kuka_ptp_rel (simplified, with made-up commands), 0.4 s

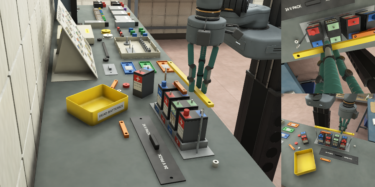R joints -30 -24 32 93 -17 64 3, 428 396 173, 0 0 -100, 55 -84 0, 25. Torso joints 852. Camera 779 1178 561, -20 -87 -45, -98 21 4

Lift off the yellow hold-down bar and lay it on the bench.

PTP_REL {A1 -0.26, A2 -5.41, A3 -0.52, A4 15.38, A5 5.36, A6 -17.72, A7 10.90}
GRIP(14.0)
